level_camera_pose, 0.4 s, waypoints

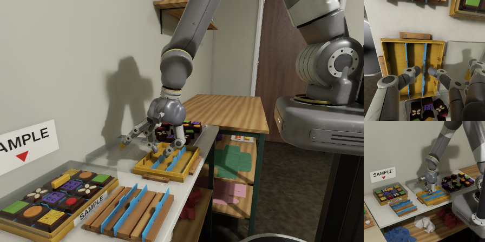R -68 273 611, -19 98 8, -93 -21 30, 16, tips 0 -21 175, 30 110 168, 0 19 178, -30 115 165. Camera 336, 0 28 96, 100 0 0
R483568403481598508407479530016t500500500i500500500m500500500r500500500

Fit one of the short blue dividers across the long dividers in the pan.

R485565367486599505405485527020t500499501i500514489m500502501r500511491
